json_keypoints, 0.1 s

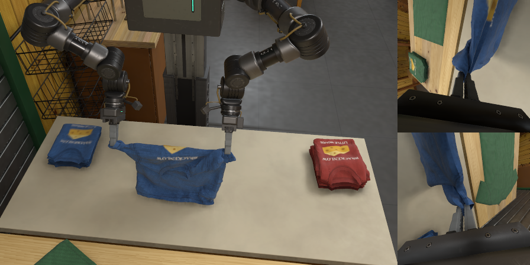R 544 -134 249, 57 2 -82, 82 4 57, 5. L 527 254 249, 57 2 -82, -82 -3 -57, 5. Base. Camera 1445 298 1205, -71 -11 -69, -15 99 0
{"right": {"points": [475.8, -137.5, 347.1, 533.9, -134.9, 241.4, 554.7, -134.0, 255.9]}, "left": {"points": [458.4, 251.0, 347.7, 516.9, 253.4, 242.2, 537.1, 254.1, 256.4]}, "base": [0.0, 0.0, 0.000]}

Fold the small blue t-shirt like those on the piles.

{"right": {"points": [455.4, -138.5, 329.0, 511.5, -136.2, 222.1, 533.7, -135.2, 237.2]}, "left": {"points": [438.0, 249.9, 329.6, 496.9, 252.2, 224.6, 513.5, 252.7, 235.8]}}
